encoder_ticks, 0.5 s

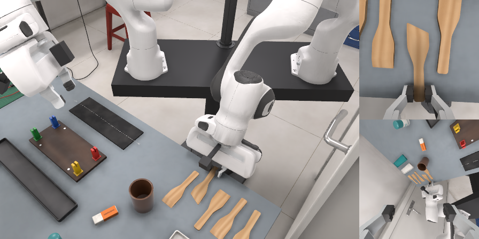R joints -13 3 0 111 33 61 48, 659 -421 332, 25 44 -86, -92 -16 -35, 80. L joints 45 44 -5 104 1 9 7, 613 -99 15, 34 -23 -91, -56 -83 0, 17. Camera 1083 -181 703, -69 -2 -72, -3 100 0
1903,2077,2044,3308,2427,2747,2592,80,2556,2543,1992,3228,2065,2152,2123,17

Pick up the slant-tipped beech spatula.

1909,2076,2049,3314,2425,2747,2594,80,2556,2535,1990,3231,2064,2156,2124,0
